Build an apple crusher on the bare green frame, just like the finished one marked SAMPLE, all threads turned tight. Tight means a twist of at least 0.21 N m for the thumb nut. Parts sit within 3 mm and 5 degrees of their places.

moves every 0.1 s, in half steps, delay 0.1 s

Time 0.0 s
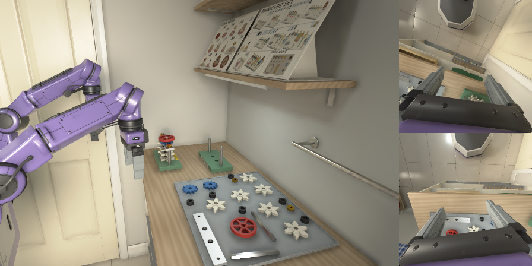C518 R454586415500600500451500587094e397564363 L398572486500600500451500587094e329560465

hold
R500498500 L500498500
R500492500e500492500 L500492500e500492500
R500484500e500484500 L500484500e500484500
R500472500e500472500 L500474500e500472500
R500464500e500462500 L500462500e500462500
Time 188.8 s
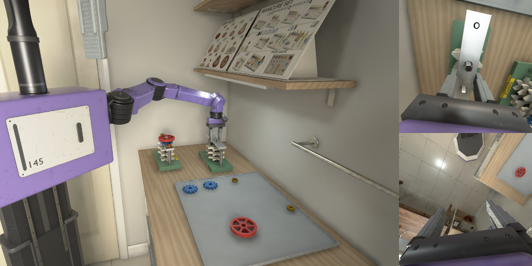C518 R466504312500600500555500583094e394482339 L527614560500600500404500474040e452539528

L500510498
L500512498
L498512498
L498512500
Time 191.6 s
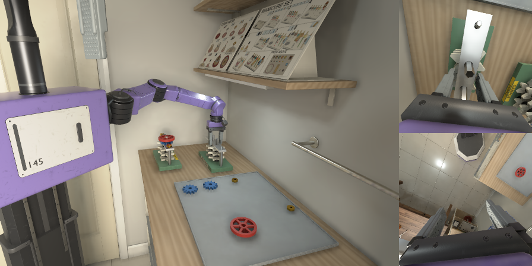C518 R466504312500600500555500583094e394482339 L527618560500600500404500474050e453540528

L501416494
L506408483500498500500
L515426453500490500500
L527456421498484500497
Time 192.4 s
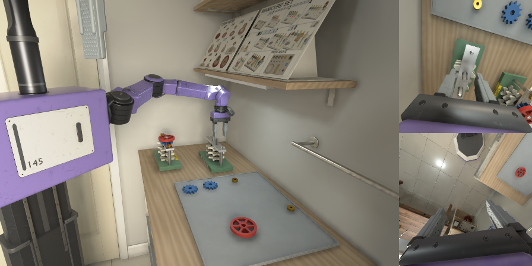C518 R466504312500600500555500583094e394482340 L533603542500600500408500461044e452535527

L540568382500470500500
L537578388498470500500
L537586392498470500500
L536590397500470500500
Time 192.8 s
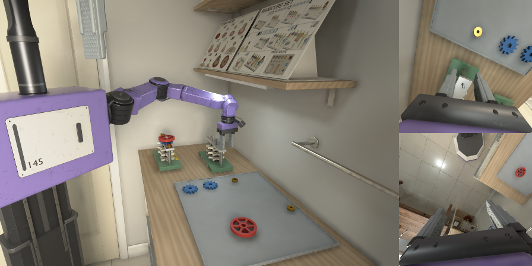C518 R465504312500600500555500583094e394482339 L540614523500600500416500446041e460540525

L535588403500474500500
L530582411500480498500
L525568426500488498500
L518552446
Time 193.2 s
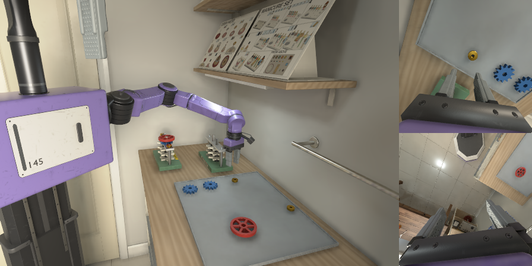C518 R466504312500600500555500583094e394482339 L546629507499600500424500435041e469545521

L512530469
L504514486
hold
L498500498
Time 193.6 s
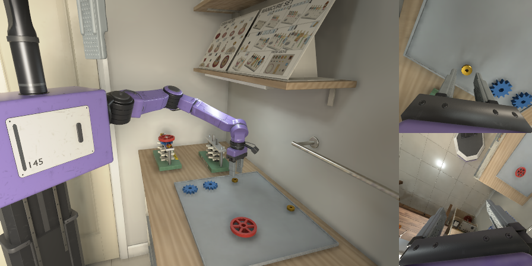C518 R466504312500600500555500583094e394482339 L548634502500600500425500434041e472547519

hold
hold
L498520498500498500500
L496538498500496500500
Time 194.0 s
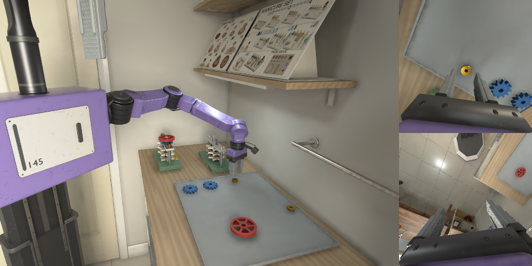C518 R466504312500600500555500583094e394482339 L547634502500600500425500434041e472547519

L496550498
L498546498
L500532500
L500518498
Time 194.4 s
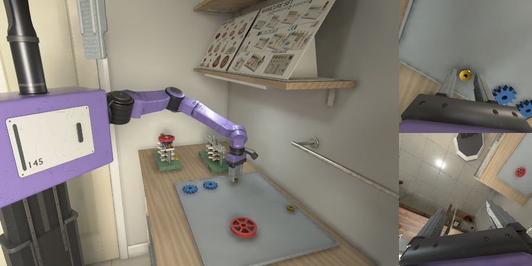C518 R466504312500600500555500583094e394482339 L547642501500600500426500432041e474548517

hold
L500502500
hold
L500500500500500500460
hold
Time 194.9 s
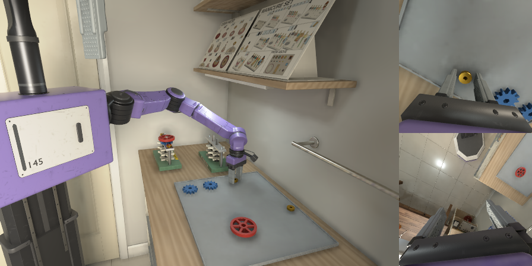C518 R465504312500600500555500583094e394482339 L547643501500600500426500432039e474549517

L498500500
hold
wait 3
L500470500
L500438500
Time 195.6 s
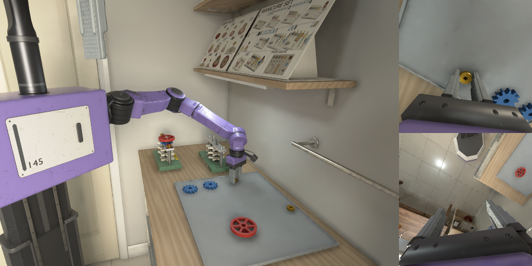C518 R466504312500600500555500583094e394482339 L547643501500600500426500432028e474549517

L500398504498498500500
L495374507498496500500
L492368517500488500500e459470521
L487374529500482502500e459470521
